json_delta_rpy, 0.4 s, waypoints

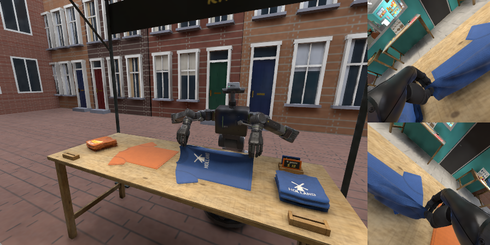R 606 -218 137, 0 0 -100, 100 0 0, 0, tips 17 44 121, 20 60 126, 5 59 125, -13 53 122, -28 55 109. L 606 213 138, 0 0 -100, -100 0 0, 0, tips 19 -47 121, 21 -61 126, 5 -56 124, -13 -53 122, -27 -55 109. Base. Camera 1614 242 545, -88 -41 -22, -42 91 0

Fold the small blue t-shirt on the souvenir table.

{"right": {"position": {"x": -29.6, "y": 0.7, "z": -26.1}, "rotation": {"roll": 0.1, "pitch": 0.2, "yaw": 0.0}, "thumb": {"thumb_x": 4.0, "thumb_y": 33.6, "thumb_z": -21.2}, "index": {"index_x": -0.4, "index_y": -25.4, "index_z": -11.5}, "middle": {"middle_x": 0.2, "middle_y": -12.1, "middle_z": -6.0}, "ring": {"ring_x": 0.1, "ring_y": 0.4, "ring_z": -0.2}, "little": {"little_x": 0.1, "little_y": 0.0, "little_z": 0.0}}, "left": {"position": {"x": -29.6, "y": 0.5, "z": -25.9}, "rotation": {"roll": 0.0, "pitch": 0.2, "yaw": 0.0}, "thumb": {"thumb_x": 2.0, "thumb_y": -32.0, "thumb_z": -21.0}, "index": {"index_x": -1.0, "index_y": 26.3, "index_z": -11.6}, "middle": {"middle_x": 0.0, "middle_y": 10.3, "middle_z": -5.2}, "ring": {"ring_x": 0.0, "ring_y": 0.1, "ring_z": 0.0}, "little": {"little_x": 0.1, "little_y": 0.0, "little_z": 0.0}}, "base": {"forward": -0.1, "left": 0.0, "turn_left": 0.0}}
